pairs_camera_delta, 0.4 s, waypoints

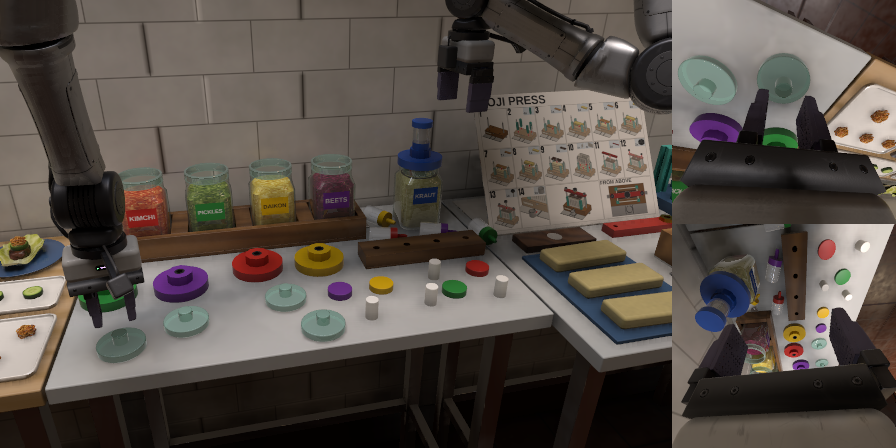R 228 -227 963, 0 90 43, 31 41 -86, 94. L -319 124 764, 0 90 44, -92 17 -35, 34. Base. Camera 515, 0 -90 -44

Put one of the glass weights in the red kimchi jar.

L: position x=+0 y=+38 z=+18 rotation rx=+0.0 ry=+0.0 rz=-0.1 | base forward=+0 left=+0 turn_left=+0.0
